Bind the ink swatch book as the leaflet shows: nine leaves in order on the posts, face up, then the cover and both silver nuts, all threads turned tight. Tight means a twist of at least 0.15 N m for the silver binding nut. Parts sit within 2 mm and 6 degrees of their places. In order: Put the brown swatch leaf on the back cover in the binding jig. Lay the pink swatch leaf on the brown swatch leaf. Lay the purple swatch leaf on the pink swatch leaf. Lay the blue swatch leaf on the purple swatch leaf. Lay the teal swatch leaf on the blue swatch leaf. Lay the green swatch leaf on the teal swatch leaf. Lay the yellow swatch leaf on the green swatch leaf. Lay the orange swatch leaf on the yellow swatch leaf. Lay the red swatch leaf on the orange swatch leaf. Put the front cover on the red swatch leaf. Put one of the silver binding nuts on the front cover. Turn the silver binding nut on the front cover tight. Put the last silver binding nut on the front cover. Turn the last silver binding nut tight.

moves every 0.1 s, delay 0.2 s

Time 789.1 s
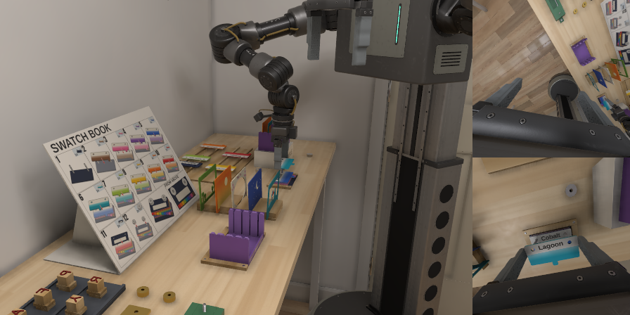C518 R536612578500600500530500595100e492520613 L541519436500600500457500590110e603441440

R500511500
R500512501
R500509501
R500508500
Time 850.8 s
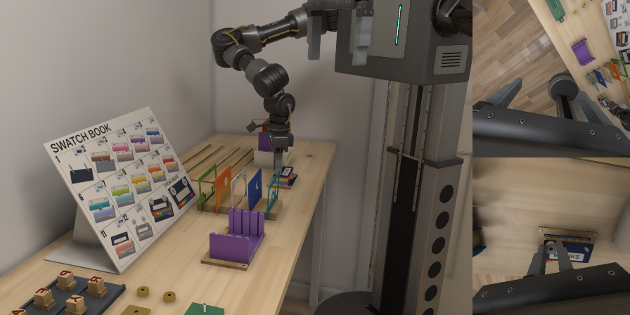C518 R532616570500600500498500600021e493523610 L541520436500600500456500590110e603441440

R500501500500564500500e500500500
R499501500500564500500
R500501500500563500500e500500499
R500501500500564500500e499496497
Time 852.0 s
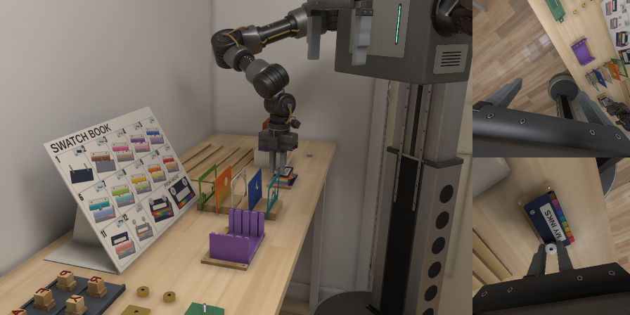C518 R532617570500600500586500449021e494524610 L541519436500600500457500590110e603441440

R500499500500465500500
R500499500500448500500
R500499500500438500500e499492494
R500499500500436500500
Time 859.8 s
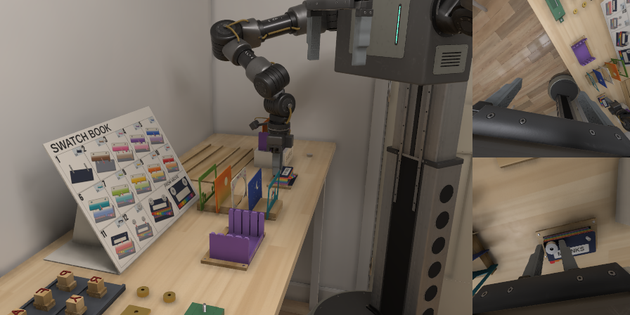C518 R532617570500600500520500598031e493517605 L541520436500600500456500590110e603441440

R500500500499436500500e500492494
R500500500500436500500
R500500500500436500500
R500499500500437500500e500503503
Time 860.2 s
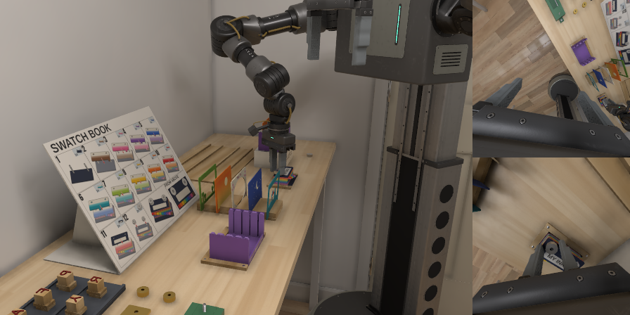C518 R532617570500600500436500577031e492514603 L541519436500600500457500590110e603441440

R500500500500436500500
R500500501500437500500
R500500500500437499500
R500500500500436499500e499502504
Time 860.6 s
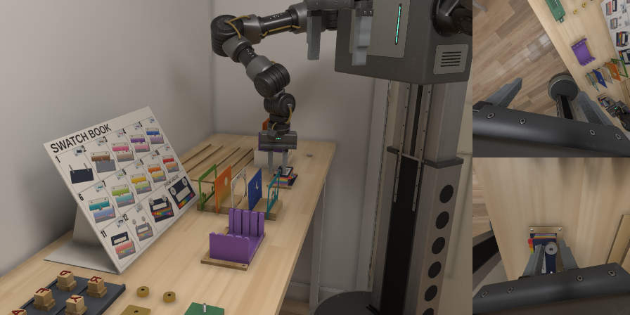C518 R532617569500600500400500498031e492514602 L541519436500600500457500590110e603441440

R500500500500436500500
R500500501500437500500
R500499500500437500500
R500500500500439500500
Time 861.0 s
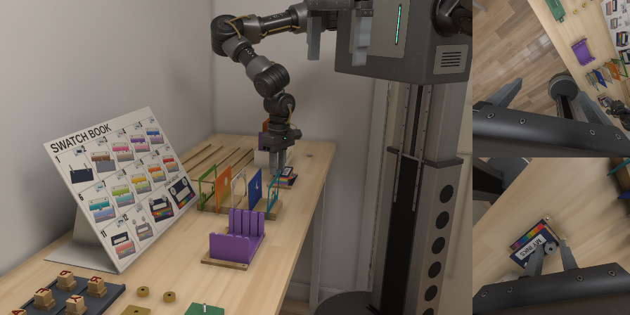C518 R532616569500600500439500421031e492514602 L541520436500600500456500590110e603441440

R501500500500445499495
R501500500500462499500
R500500501500481500500
R500500500500493500495
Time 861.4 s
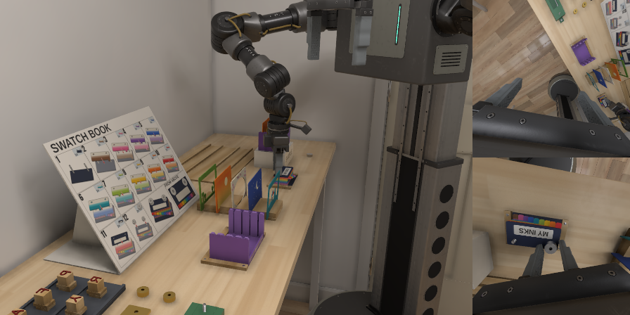C518 R532616569500600500515500401027e493512601 L541519436500600500457500590110e603441440

hold
R500500500500500500495
hold
R500500500500500500495
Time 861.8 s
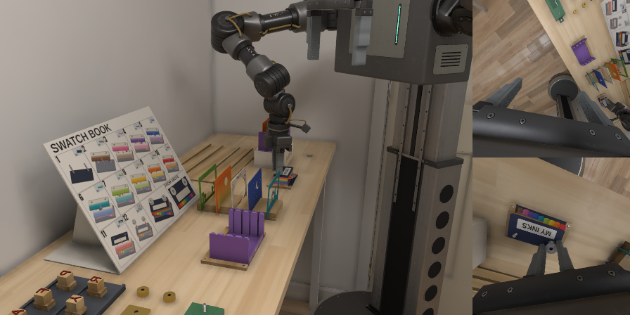C518 R532617570500600500525500403022e493511600 L541519436500600500457500590110e603441440

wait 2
R500500500500509500500e499498500
R500500500500520500500
R500500500500537500500
R500500500500552500500
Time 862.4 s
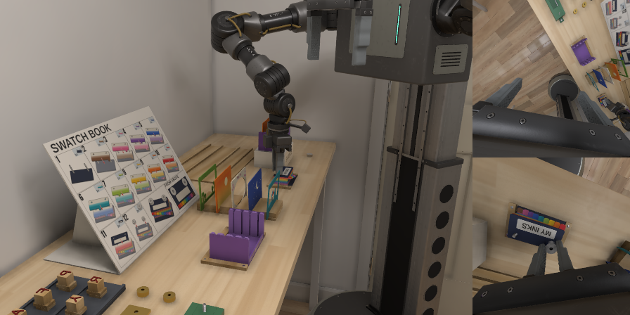C518 R532617570500600500521500402021e493511600 L541519436500600500457500590110e603441440

R500500500500561500500
R500500500500563501500e500507505
R500500500500564501500
R500500499500564500500
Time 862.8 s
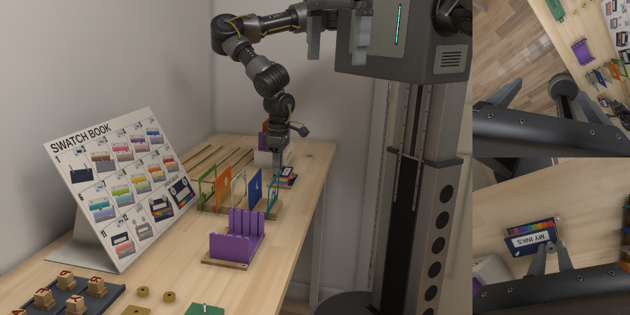C518 R532617570501600500457500410021e492513603 L541519436500600500457500590110e603441440

R500500499500564500500e500506505
R500500500500563500505
R500500500500563501500
R500500500500563501500
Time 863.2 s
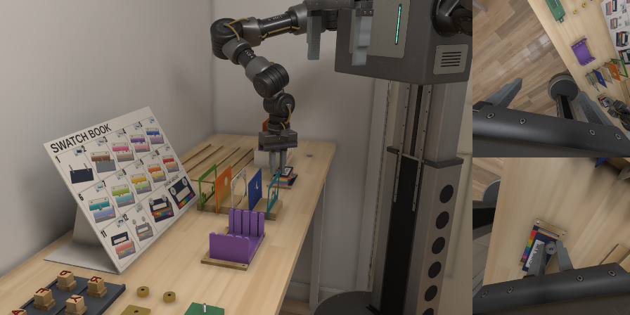C518 R532617570501600500403501477021e492516605 L541520436500600500457500590110e603441440

R500500500500564500500e502506503
R500500500500563500500
R500500500500563500500
R500500500500563500500
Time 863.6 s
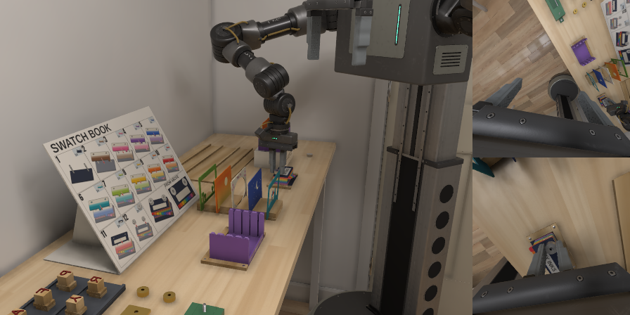C518 R532617570500600500415500552021e493519607 L541519436500600500456500590110e603441440

R500500500501563500500
R500500500501563500500e501505501
R500500500500563500500
R500500500500563500500
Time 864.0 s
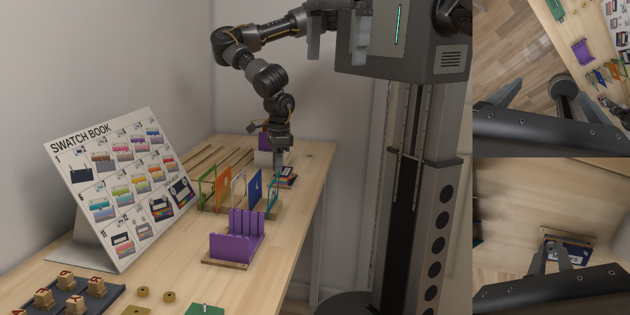C518 R532617570500600500498500600021e493522609 L541519436500600500457500590110e603441440

R500500499500564500500e500496496
R501500500500564500500
R500500500500563500500e500498498
R500500500500563500500
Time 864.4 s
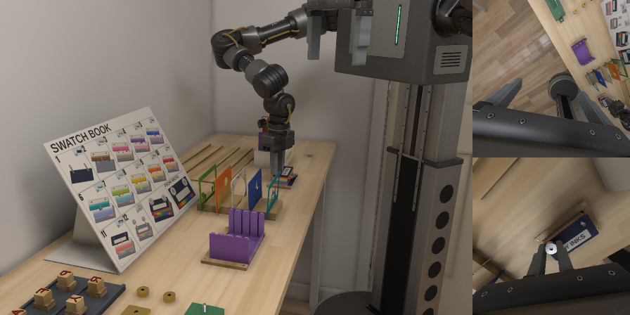C518 R532617570500600500577500564021e493524610 L541519436500600500456500590110e603441440

R500500499500563500500
R500500499500559500500e501503501
R500500500500539500500
hold
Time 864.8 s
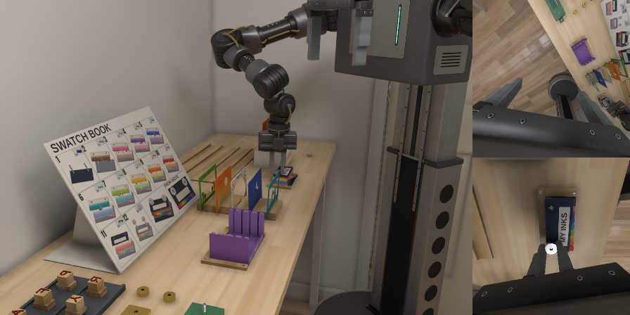C518 R532617570500600500598500481021e493524610 L541520436500600500456500590110e603441440

hold
hold
hold
R500500500500493500510e499496498
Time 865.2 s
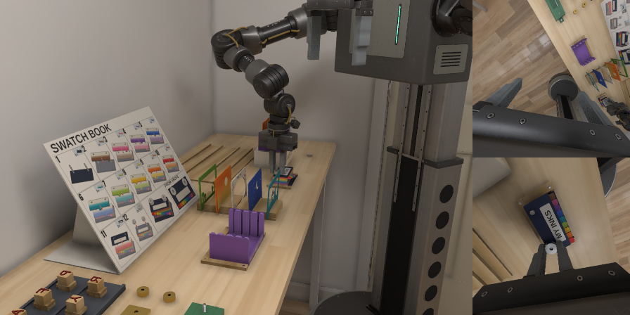C518 R532617570500600500586500449021e494524610 L541520436500600500457500590110e603441440

R500500499500484500500
R500500499500465500500
R501500500500448499500
R500499501500438499500e498492497
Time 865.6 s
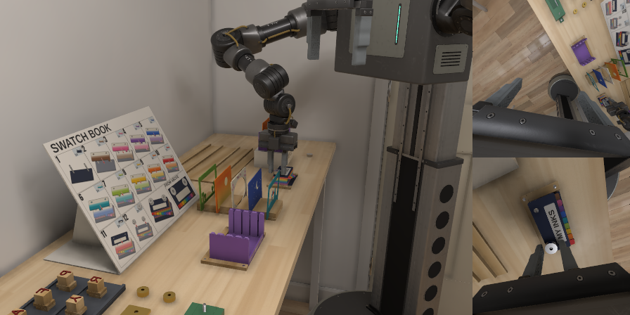C518 R532617569500600500593500463031e493523609 L541519436500600500457500590110e603441440

R500499501500436500500
R500500500500436500500
R501500500500437500500e498492495
R500500500500437500500
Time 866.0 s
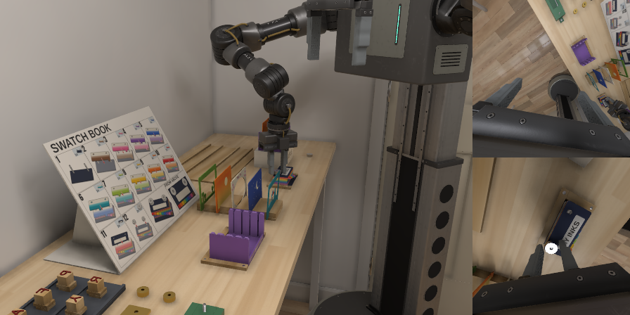C518 R532617570500600500589500546031e493521608 L541519436500600500456500590110e603441440

R500500500499437500500
R500500500500436500500e499493495
R500499500500436500500
R500499500500436500500e499490493
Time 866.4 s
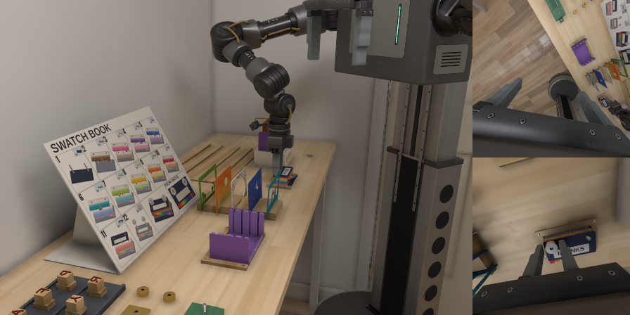C518 R532617570500600500521500598031e493519606 L541520436500600500456500590110e603441440

R501500500500436499500
R500500500500436500500
R500500500500437500500e500492493
R500500501500437500500
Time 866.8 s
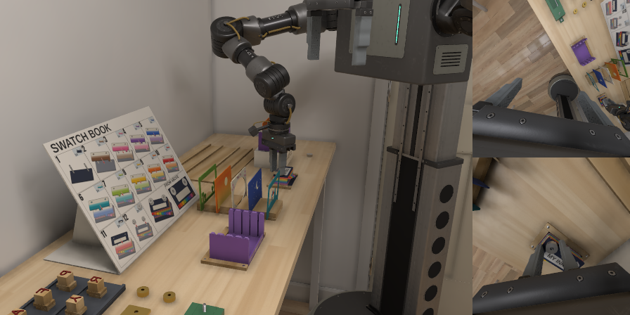C518 R532617569500600500445500583031e492515603 L541519436500600500457500590110e603441440

R500500500500437499500e500503503
R500500500500436499500
R500500501500436500500
R500500500499436500500
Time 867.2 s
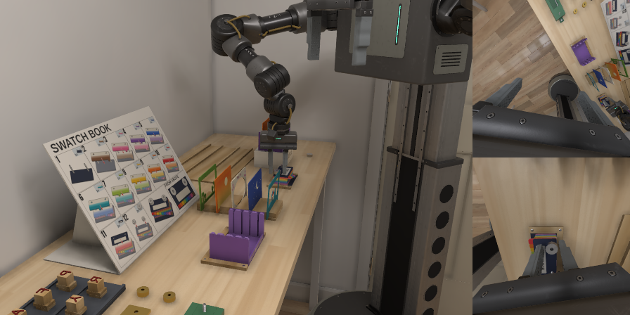C518 R532617569500600500400500498031e492513602 L541520436500600500457500590110e603441440

R500500500500437500500e499502503
R500499500500436500500
R500500500500437500500
R500500500500440499500
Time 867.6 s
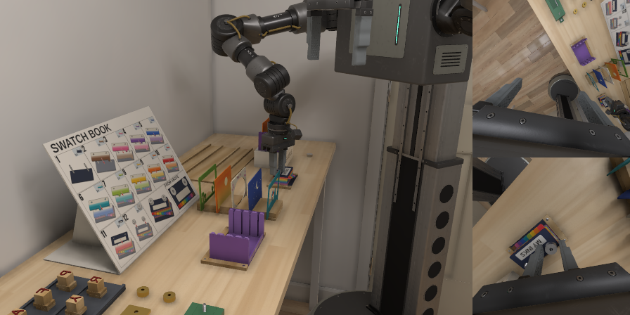C518 R532617570500600500439500421031e492513602 L541519436500600500457500590110e603441440

R500500500500445500495
R500500500500463500500
R500500500500481500500
R500500501500494500500
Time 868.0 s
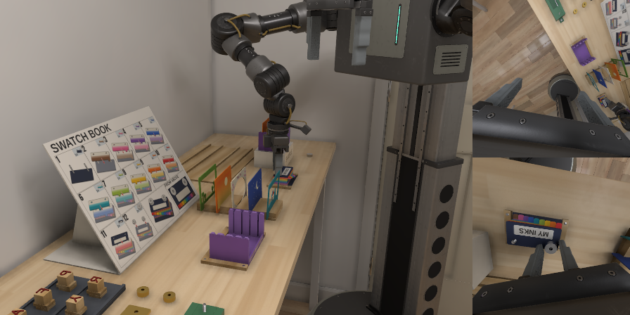C518 R532617569500600500515500401031e492512601 L541519436500600500457500590110e603441440

R500500501500498500495
hold
R500500499500500500495
hold
